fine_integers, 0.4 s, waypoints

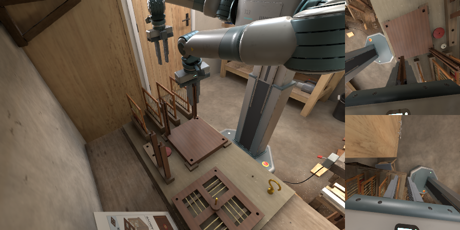R 472 -283 267, 0 0 -100, -100 -8 0, 32. L 492 39 190, -11 -10 -99, 99 -11 -9, 18. Base. Camera 826 526 623, -31 -69 -65, -87 48 -9
47203,-28332,26696,-23016,21316,-37,3215,49163,3864,19027,23243,20983,-2264,1764,0,0,0

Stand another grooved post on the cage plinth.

47220,-28369,26694,-23014,21315,-42,3215,46315,2501,17518,21327,22737,-2674,0,17,16,2
